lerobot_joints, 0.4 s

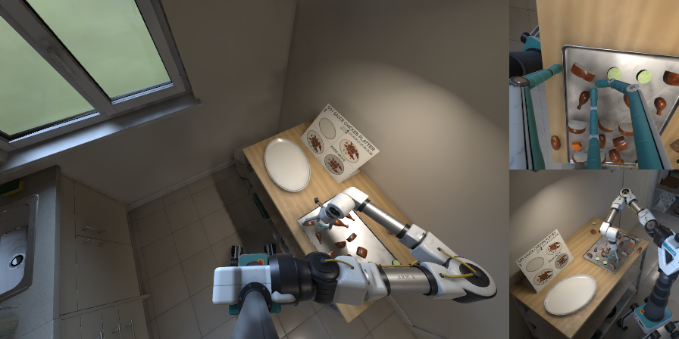R joints 54 100 -68 135 -97 75 -56, 260 -359 59, 0 0 -100, 6 -100 0, 50, tips 0 -76 200, 8 5 200, -8 4 200. Torso joints 378. Base. Camera 60 -13 1036, 49 -1 -87, -4 -100 -1
{"j1.pos": 53.9, "j2.pos": 99.9, "j3.pos": -68.3, "j4.pos": 134.6, "j5.pos": -96.8, "j6.pos": 74.9, "j7.pos": -56.5, "grip.pos": 29, "thumb_x.pos": 0.0, "thumb_y.pos": -76.1, "thumb_z.pos": 199.5, "index_x.pos": 8.1, "index_y.pos": 4.7, "index_z.pos": 199.9, "middle_x.pos": -8.1, "middle_y.pos": 4.2, "middle_z.pos": 199.6, "t1.pos": 378.3, "forward.pos": 0.0, "left.pos": 0.0, "turn_left.pos": 0.0}

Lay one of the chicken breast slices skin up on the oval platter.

{"j1.pos": 52.2, "j2.pos": 98.4, "j3.pos": -70.0, "j4.pos": 133.2, "j5.pos": -99.5, "j6.pos": 72.7, "j7.pos": -56.0, "grip.pos": 29, "thumb_x.pos": 0.0, "thumb_y.pos": -76.6, "thumb_z.pos": 200.0, "index_x.pos": 7.8, "index_y.pos": 4.6, "index_z.pos": 199.8, "middle_x.pos": -8.1, "middle_y.pos": 4.6, "middle_z.pos": 199.8, "t1.pos": 378.2, "forward.pos": 0.1, "left.pos": 0.1, "turn_left.pos": 0.0}
